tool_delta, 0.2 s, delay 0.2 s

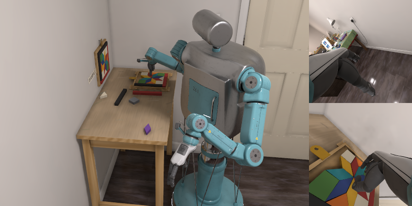R -27 992 2001, 0 100 1, 13 -1 99, 15, tips 17 25 105, 17 68 107, 6 43 73. L 90 904 924, 0 100 0, 56 0 83, 96, tips 15 12 123, 21 -106 124, 4 -106 125. Base. Camera 1052, 0 53 85, 100 0 0

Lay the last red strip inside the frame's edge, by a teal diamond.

R501373507501499497502t500498501i500502501m500500502 L500500500 B500500500
